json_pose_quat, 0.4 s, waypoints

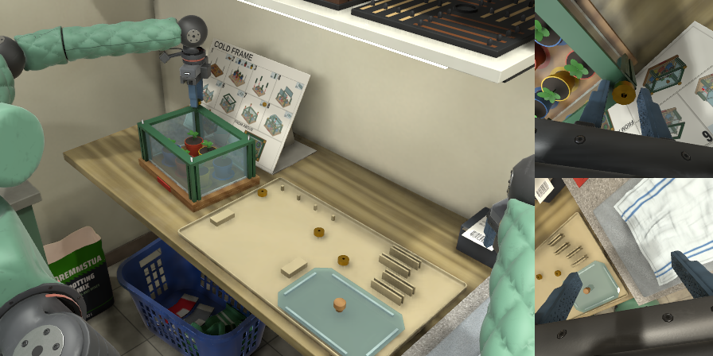R 679 -558 308, 31 14 -94, -27 -94 -23, 110. L 803 515 161, -1 0 -100, 82 58 -1, 35. Base. Camera -43 -835 920, 53 64 -55, 77 -64 0
{"right": {"position": [0.679, -0.558, 0.308], "rotation": [0.097, -0.973, 0.152, -0.146], "gripper": 0.110}, "left": {"position": [0.803, 0.515, 0.161], "rotation": [0.002, -0.459, -0.889, 0.003], "gripper": 0.035}, "base": [0.000, 0.000, 0.000]}

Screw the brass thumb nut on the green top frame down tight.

{"left": {"position": [0.803, 0.515, 0.160], "rotation": [0.003, -0.356, -0.935, 0.001]}}
